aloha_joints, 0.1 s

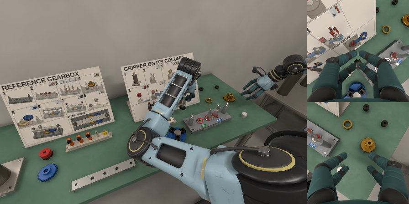R joints 53 88 -64 127 -102 53 -82, 449 -285 109, 41 26 -88, 54 -84 0, 46, tips 19 -32 131, 19 31 131, -19 31 131, -19 -31 131. L joints 53 29 -49 106 -129 89 -71, 534 58 149, 38 -28 -88, -61 -79 -1, 3, tips 19 10 131, 19 -9 131, -19 -12 132, -19 11 132. Torso joints 655. Base. Camera 71 406 588, 70 -27 -66, -38 -93 -3
[0.918, 0.499, -0.860, 1.848, -2.248, 1.555, -1.244, 0.03, 0.019, 0.010, 0.131, 0.019, -0.009, 0.131, -0.019, -0.012, 0.132, -0.019, 0.011, 0.132, 0.924, 1.534, -1.125, 2.215, -1.785, 0.926, -1.429, 0.42, 0.019, -0.032, 0.131, 0.019, 0.031, 0.131, -0.019, 0.031, 0.131, -0.019, -0.031, 0.131, 0.655, 0.000, 0.000, 0.000]

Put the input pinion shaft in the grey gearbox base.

[0.878, 0.438, -0.918, 1.988, -2.328, 1.618, -1.102, 0.03, 0.019, 0.010, 0.131, 0.019, -0.010, 0.131, -0.019, 0.000, 0.127, -0.019, -0.001, 0.126, 0.923, 1.534, -1.126, 2.214, -1.786, 0.924, -1.429, 0.42, 0.019, -0.031, 0.131, 0.019, 0.031, 0.131, -0.019, 0.032, 0.131, -0.019, -0.032, 0.131, 0.656, 0.000, 0.000, 0.000]
